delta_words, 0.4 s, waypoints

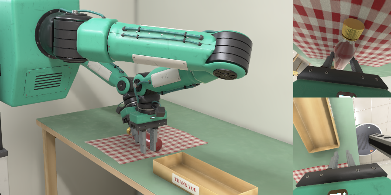R 9 530 1404, 1 100 -1, -84 0 -55, 26. L -3 583 1648, 30 83 -46, 84 0 54, 51. Base. Camera 611, 0 25 97, 100 -1 0

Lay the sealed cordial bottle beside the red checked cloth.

L up 4 tipaway 0 open 22 B500500500
